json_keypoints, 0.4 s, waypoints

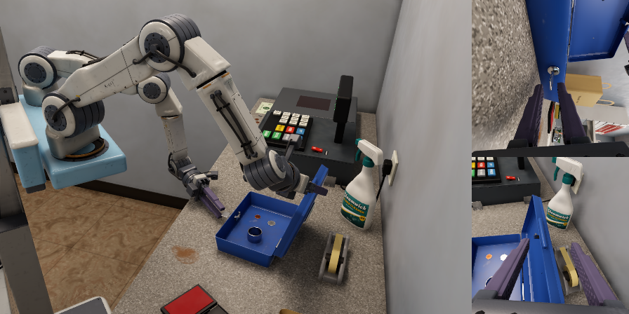R 727 -528 1156, 80 23 -56, 30 -95 4, 63. L 631 -267 945, 5 -98 -17, 14 -16 98, 21. Camera 124 -1077 1677, 49 72 -49, 84 -55 4
{"right": {"points": [631.0, -555.4, 1222.5, 714.2, -488.5, 1153.8, 739.3, -567.4, 1157.4]}, "left": {"points": [625.5, -149.3, 965.4, 634.1, -270.7, 965.2, 628.5, -264.1, 925.2]}}

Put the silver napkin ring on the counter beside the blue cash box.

{"right": {"points": [587.8, -472.8, 1194.9, 667.8, -415.7, 1114.5, 684.3, -496.9, 1116.1]}, "left": {"points": [593.1, -96.3, 996.4, 602.2, -218.4, 1000.6, 595.3, -210.4, 951.8]}}
